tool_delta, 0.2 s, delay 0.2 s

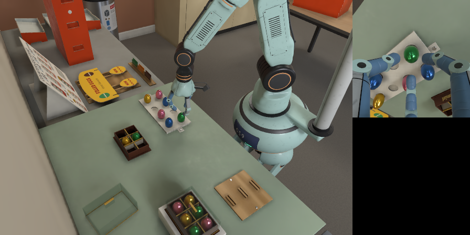R 44 725 847, -1 100 0, -59 -1 -81, 41, tips 0 -29 146, 24 14 146, -25 14 146. Base. Camera 800, 2 68 74, 100 -3 0

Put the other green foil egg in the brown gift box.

R499500526500500500476t500513500i490494500m510494500
